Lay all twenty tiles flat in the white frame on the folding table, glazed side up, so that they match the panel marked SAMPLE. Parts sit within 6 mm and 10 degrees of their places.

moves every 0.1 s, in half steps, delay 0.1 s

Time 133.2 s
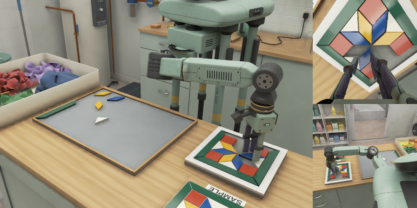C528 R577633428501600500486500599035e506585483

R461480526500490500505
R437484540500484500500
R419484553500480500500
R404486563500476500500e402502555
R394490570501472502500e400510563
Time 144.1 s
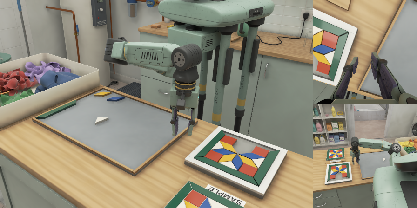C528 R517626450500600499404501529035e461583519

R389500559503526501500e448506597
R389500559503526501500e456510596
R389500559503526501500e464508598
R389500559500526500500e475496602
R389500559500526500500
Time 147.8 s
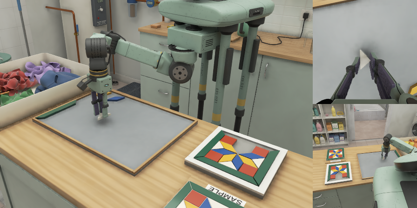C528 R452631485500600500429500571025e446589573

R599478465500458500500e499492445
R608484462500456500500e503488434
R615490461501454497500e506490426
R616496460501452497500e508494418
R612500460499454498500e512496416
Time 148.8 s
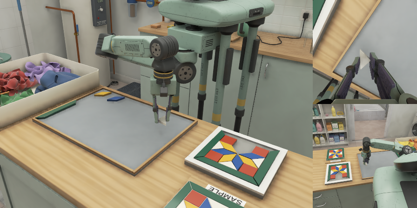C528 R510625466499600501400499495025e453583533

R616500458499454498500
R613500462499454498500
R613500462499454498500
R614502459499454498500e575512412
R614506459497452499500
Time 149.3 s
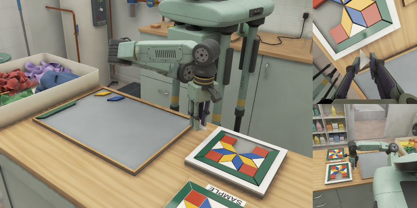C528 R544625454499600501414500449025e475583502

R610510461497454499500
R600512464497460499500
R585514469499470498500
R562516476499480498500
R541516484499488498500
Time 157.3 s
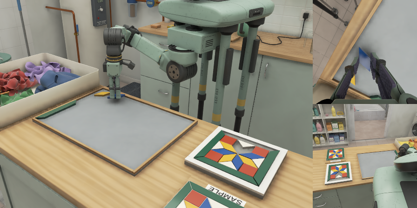C528 R459633532500600500497500400030e465592619

R574472439500482500500
R586478426500478500500e469450424
R594484420499476498500e470448408
R600490417499474498500e464464391
R601496416499474498500e456486370
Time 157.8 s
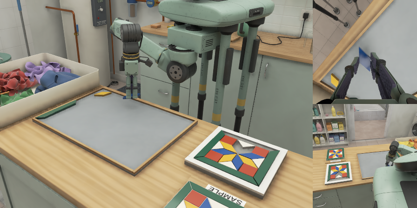C528 R479625515499600501515501401030e458580601

R599500415499474498500e452508354
R601500415499474498500e468504344
R599502415499474498500e485508343
R601500416499474498500e502502343
R601500416499474498500e519502348
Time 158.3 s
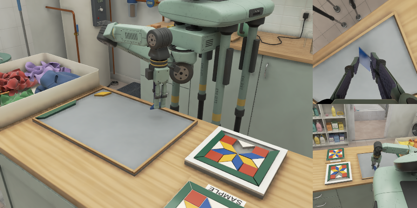C528 R509625490499600501541501409030e451578552

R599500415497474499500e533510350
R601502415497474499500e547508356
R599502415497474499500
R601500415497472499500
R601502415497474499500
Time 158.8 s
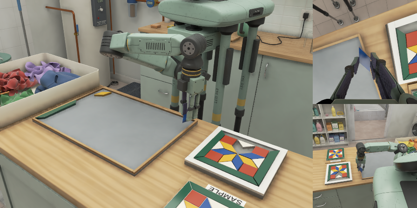C528 R533625471499600501559501420030e461578522

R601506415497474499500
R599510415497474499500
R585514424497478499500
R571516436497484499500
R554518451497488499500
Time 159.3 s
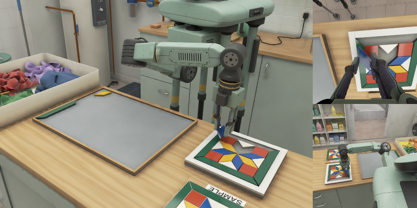C528 R559627449499600501576501436030e484579496

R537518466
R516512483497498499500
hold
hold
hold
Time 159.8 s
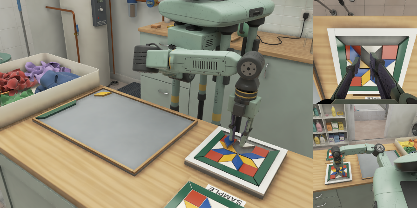C528 R568630442500600500580500440027e493581490

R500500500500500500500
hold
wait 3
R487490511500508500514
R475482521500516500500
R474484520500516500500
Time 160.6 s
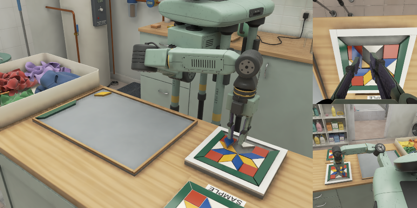C528 R566629443500600500578500437030e491581491

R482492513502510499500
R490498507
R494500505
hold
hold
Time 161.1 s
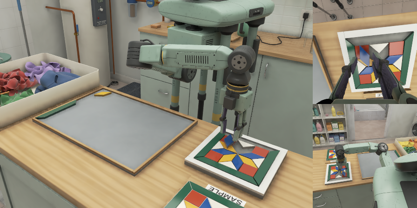C528 R562627446500600500573500432041e487579494

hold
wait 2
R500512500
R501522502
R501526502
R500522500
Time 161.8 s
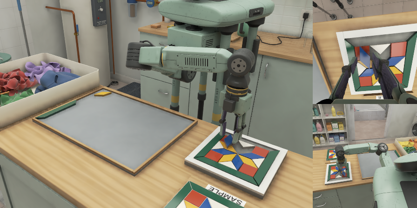C528 R562631446500600500573500432041e486581494

R499514498
hold
hold
R501500502500500500486
hold
R500500500
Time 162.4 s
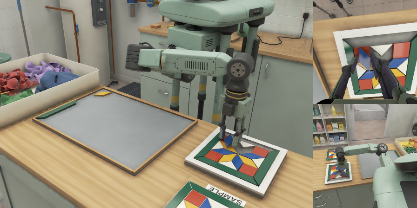C528 R562633446500600500573500432041e486582493

hold
hold
hold
R500498500
R500488500
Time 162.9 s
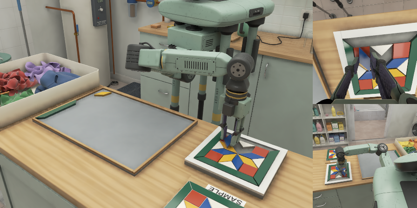C528 R562633446500600500573500432030e486582494

R504478498
R516482488500492500500
R528496475500482500500
R528506475500484500500
R520508481498490501500
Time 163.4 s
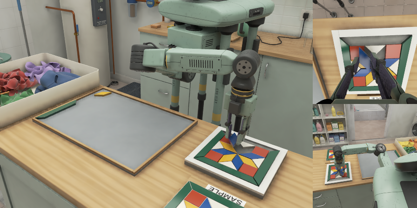C528 R566630443500600501579501438030e490581491

R511506490
R506506495
hold
hold
hold
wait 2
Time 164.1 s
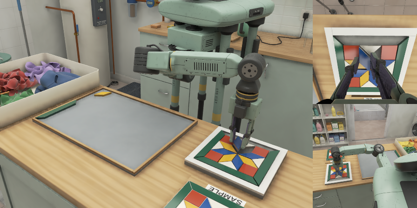C528 R569631441500600500580500440030e493582489

R500502500
R500506500
R500508500
R500506500
R500506500
R500506500
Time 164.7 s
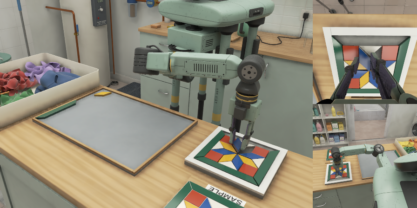C528 R569632441500600500580500440030e493583489

R501506502
R500504504
R500502504
hold
R500500500502500499510
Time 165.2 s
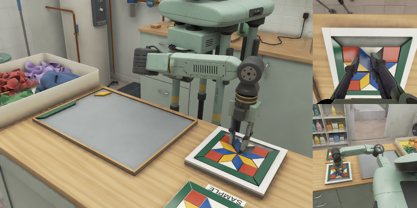C528 R569634441500600500580500441030e493583489

R500500500502500499505
hold
hold
hold
hold
R500490500
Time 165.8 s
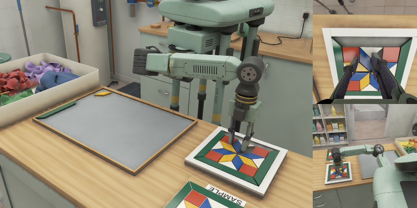C528 R569634442500600501580500441035e493584489

R498480501
R484476512
R467480528498502501505
R446484544
R431484559500504500500
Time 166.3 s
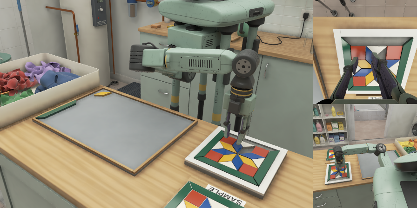C528 R562629447500600499580500440039e486581494

R416488569502504499500
R408492575502504499500
R405496578502504499500
R401498580503504501500
R403498579503504501500
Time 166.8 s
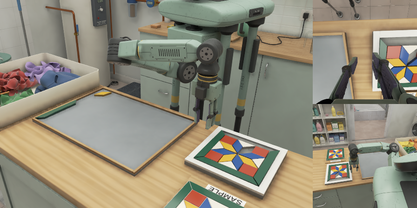C528 R540626465501600499578499437040e467581511

R403500579503504501500
R405500578503504501500e441524610
R405500578503504501500e450524616
R403500579503506501500e462510635
R403502579e476502646
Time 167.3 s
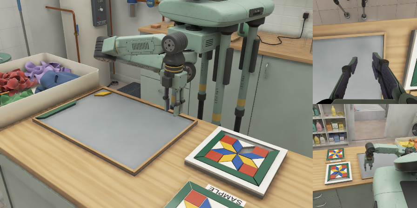C528 R514626486501600499575499434040e449588540

R403500579501504502500e491498654
R405500578501504502500e507496655
R405500578503504501500e519502647
R401500580503504501500e534500646
R407500577502504499500e550490636
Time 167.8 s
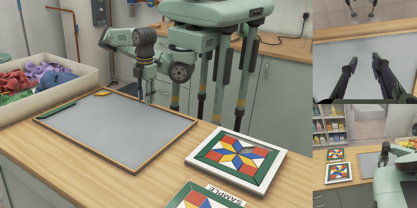C528 R488626507500600499572499431040e448589581

R405500578501504502500e557492624
R404500577501504502500e560494608
R404502577501506502500e564492593
R403504579e561496579
R407504577501504502500e545512560
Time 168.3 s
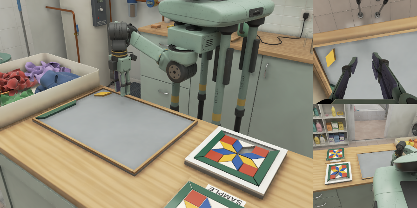C528 R462627528500600499569499428040e462588614

R416510569e538510546
R428514558500502500500e537494533
R447514542501502502500e524496522
R460512531
R477512516
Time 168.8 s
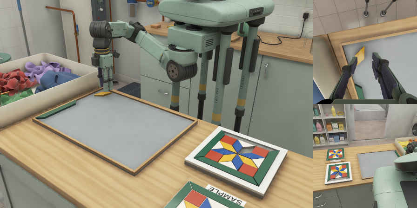C528 R443630543500600499568499427040e473589626

R488510508
R496506502
hold
R500500500
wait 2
R498512501
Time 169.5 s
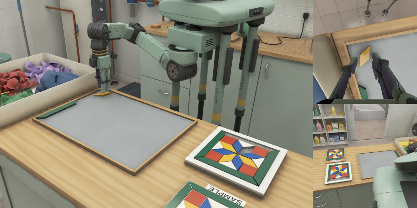C528 R441631545500600499568500427040e473591627

R498524501
R500526500
R500522500
R500514500500502500500
R500506500500502500486
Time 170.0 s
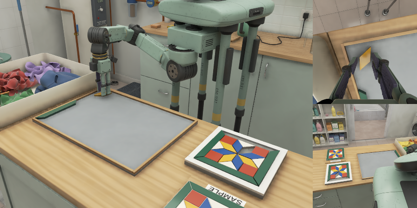C528 R441636545500600499568500427040e473594628

hold
hold
hold
hold
hold
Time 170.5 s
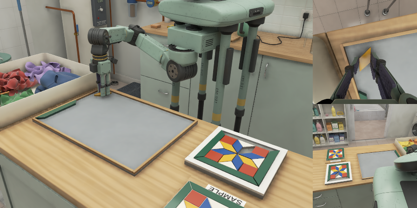C528 R441637545500600500567500426030e473594628

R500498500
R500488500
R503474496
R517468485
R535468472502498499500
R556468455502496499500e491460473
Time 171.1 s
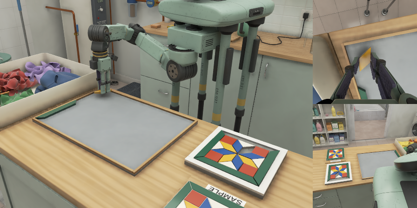C528 R442633544500600499567500426030e473592627

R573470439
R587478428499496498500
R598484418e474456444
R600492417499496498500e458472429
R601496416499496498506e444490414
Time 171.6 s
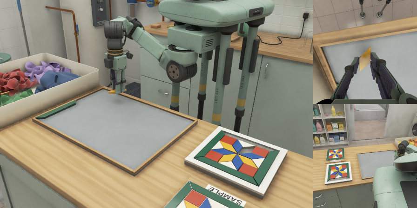C528 R462626527500600500569500428031e468580616

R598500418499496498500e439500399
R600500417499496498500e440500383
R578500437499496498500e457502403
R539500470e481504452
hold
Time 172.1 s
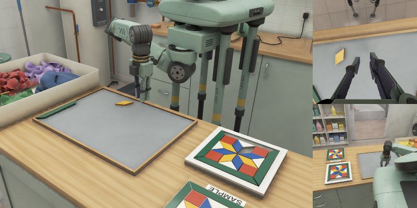C528 R488625507499600501572501431027e454578589

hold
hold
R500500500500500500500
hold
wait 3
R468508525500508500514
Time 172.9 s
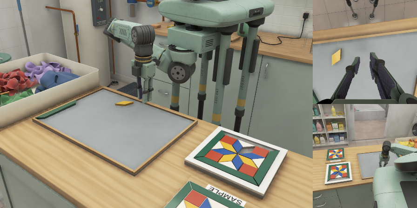C528 R489625506500600500572500431027e454578588

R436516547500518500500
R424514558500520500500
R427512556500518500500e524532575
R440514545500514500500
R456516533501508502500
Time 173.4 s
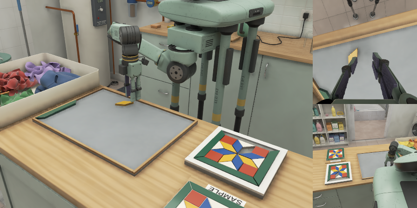C528 R474628517501600500562500422041e457586603

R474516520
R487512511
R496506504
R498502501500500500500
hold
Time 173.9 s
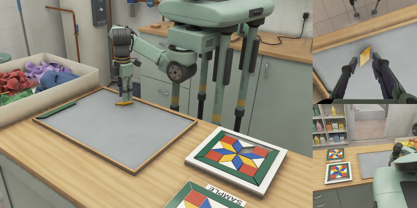C528 R468631522500600500560500420041e459591609

hold
hold
R502512499
R502522499
R500526500
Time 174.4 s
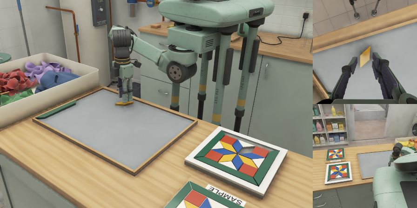C528 R468633522500600500560500420041e458591609

R499522498
R500512500
R500504500500502500486
hold
hold
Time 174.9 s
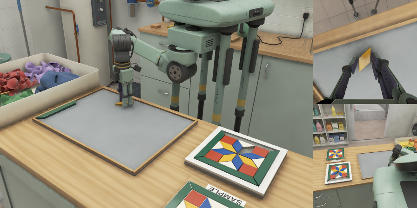C528 R468637522500600500559500419033e458593610

hold
hold
hold
R500498500500500500496
R500488500
R501476497
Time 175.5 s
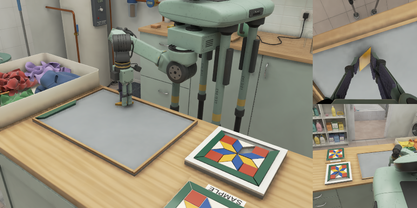C528 R468637522500600500559500419030e458593610

R516468488500498500500
R533466472500496500500
R554468455500496500500e489454450
R570472443500494500500e486446431
R583478432500492500500
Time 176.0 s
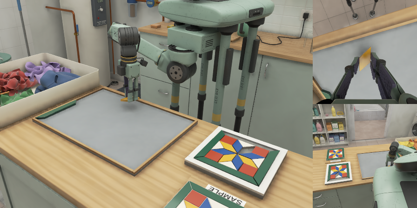C528 R476628515500600500561501421030e456586603

R592484425499492498500e471472387
R597490421499492498500e467490369
R595496422497492499500e474500361
R595500422497492499500e484510350
R595502422499494498500e501502354
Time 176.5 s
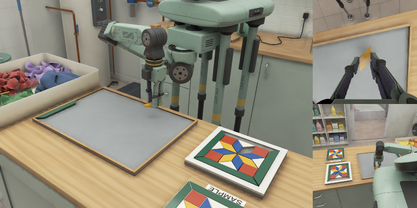C528 R501625495499600500567501426030e450578571

R597502421499492498500e513506351
R598500423497492499500e528502359
R596500423497492499500e536514362
R595500422499492498500e550514366
R596502419499492498500e563502380
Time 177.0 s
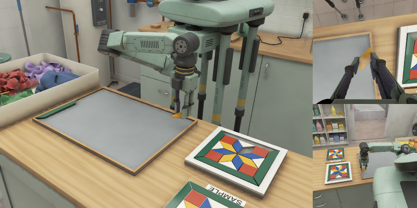C528 R528625474500600500572501431030e456579532

R595502422497494499500
R596500423497492499500
R593502423497492499500e581512406
R594506420497492499500e586530404
R591512422498492501500e589526418
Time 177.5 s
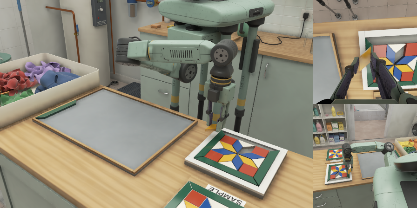C528 R554625453500600501577501436030e476579503

R582514431498494501500
R571516440497496499500
R552518456
R534518470497498499500
R520516481
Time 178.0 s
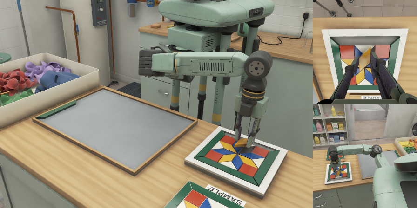C528 R573629438500600500580501439030e498584486

R508512489
R502506495
hold
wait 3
R498502501
R498506501
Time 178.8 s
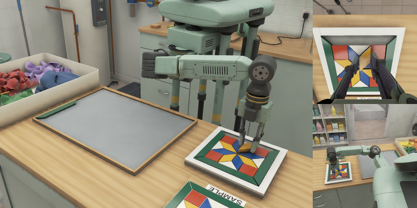C528 R575631436500600500580500440030e500585485

R497508499
R497508499
R500508500
R500506500
R501506502500498500500
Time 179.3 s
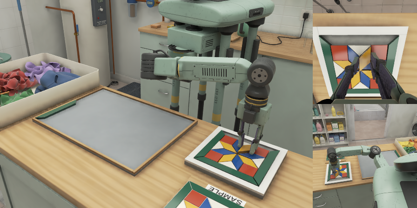C528 R575633436500600500580500440030e500586485

R503504501
R503502501
hold
R501502502500500500510
R500500500500500500505
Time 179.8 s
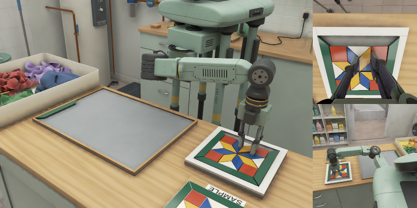C528 R575634436500600500580500440030e500586484

hold
R500500500
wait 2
R500490500
R496480502
R479476508
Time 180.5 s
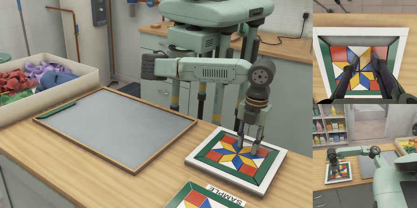C528 R575632436500600500580500440035e500585485

R459478516500500500495
R434482528
R413486536
R396488543
R384490549
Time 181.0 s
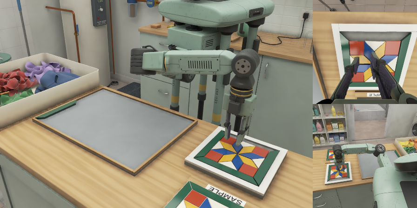C528 R561628442500600499580500440030e488584492

R380494550
R379498549
R381500548
R382500550
R378500551503500501500
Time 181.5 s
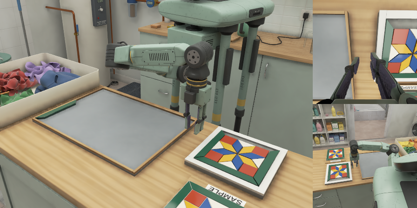C528 R530626455500600499580499441030e463587513

R381500548e449494605
R381502548e458488610
R380500550e464508603
R381500548e475498604
R381500548e484492604
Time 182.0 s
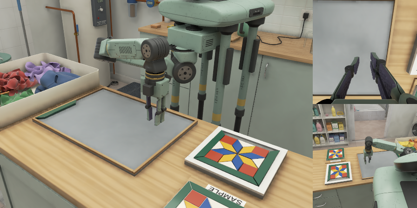C528 R497626468500600499580499441030e449589541

R382498550e487506591
R380500550e498494590
R379502549e503490583
R380500550e501506571
R381500548e500516554
